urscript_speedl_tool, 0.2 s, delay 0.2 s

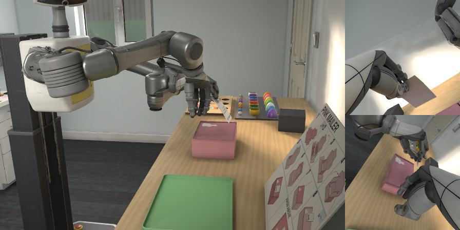R 63 305 1090, -4 100 -8, 43 9 90, 22, tips 15 32 134, 25 69 135, 7 70 135, -11 70 131. L 144 297 1264, 76 63 -17, -61 78 14, 0, tips 18 -44 134, 26 -56 135, 7 -57 135, -11 -53 130. Base. Camera 1347, -1 28 96, 100 3 0

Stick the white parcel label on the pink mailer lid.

speedl(in_tool([0.000, -0.004, 0.000, 0.00, 0.00, 0.00]), a=5) # right
rq_move(201) # right
set_thumb([0.000, 0.000, 0.000]) # right
set_index([0.000, 0.000, 0.000]) # right
set_middle([0.000, 0.000, 0.000]) # right
set_ring([0.000, 0.000, 0.000]) # right
speedl(in_tool([0.003, 0.024, 0.019, 0.00, 0.00, 0.00]), a=5) # left
rq_move(255) # left
set_thumb([0.000, 0.005, 0.000]) # left
set_index([0.000, 0.000, 0.000]) # left
set_middle([0.000, 0.000, 0.000]) # left
set_ring([0.000, 0.000, 0.000]) # left
set_base([0.000, 0.000, 0.00])
